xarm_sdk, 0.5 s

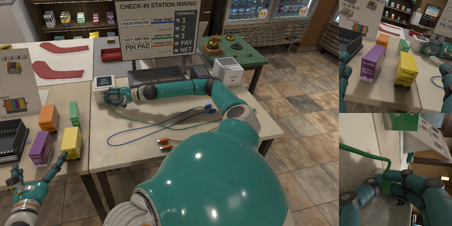R 693 -35 58, 74 63 -24, 12 22 97, 4, tips 0 -25 150, 12 -5 138, -12 -2 141. L 433 331 138, 87 -48 -11, -45 -87 21, 126, tips 0 75 145, 12 -74 147, -12 -74 147. Base. Camera -123 312 721, 53 -51 -67, -68 -74 3
right.set_servo_cartesian([692.7, -35.4, 57.5, 103.8, 5.1, 131.7])
right.set_gripper_position(28)
right.move_thumb(0.0, -24.7, 149.8)
right.move_index(11.5, -5.2, 137.6)
right.move_middle(-11.5, -1.7, 141.1)
left.set_servo_cartesian([432.9, 331.2, 138.4, 117.3, -76.3, 34.4])
left.set_gripper_position(850)
left.move_thumb(0.0, 75.1, 145.4)
left.move_index(11.5, -74.1, 146.5)
left.move_middle(-11.5, -74.1, 146.5)
base.move(0.0, 0.0, 0.0)

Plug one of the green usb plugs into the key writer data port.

right.set_servo_cartesian([697.5, -41.6, 60.4, 105.4, 1.1, 130.6])
right.set_gripper_position(0)
right.move_thumb(0.0, -8.6, 145.1)
right.move_index(11.5, -5.2, 134.6)
right.move_middle(-11.5, -0.5, 137.9)
left.set_servo_cartesian([433.3, 330.5, 138.6, 117.6, -76.4, 34.2])
base.move(-0.3, -0.1, 0.0)
